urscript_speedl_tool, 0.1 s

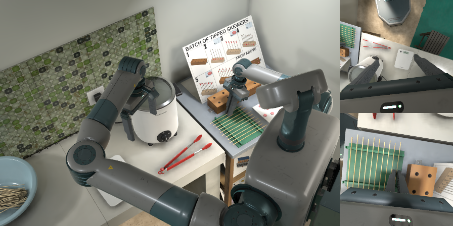R 170 1497 1357, -22 97 -14, -54 0 84, 8. L -182 1107 971, 0 100 0, -53 0 -85, 128. Base. Camera 1518, -6 74 68, 100 8 0

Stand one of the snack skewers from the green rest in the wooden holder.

speedl(in_tool([-0.004, -0.002, 0.005, 0.02, 0.01, 0.00]), a=5) # right
rq_move(255) # right
speedl(in_tool([0.000, 0.000, 0.000, 0.00, 0.00, 0.00]), a=5) # left
rq_move(0) # left
set_base([0.000, 0.000, 0.00])
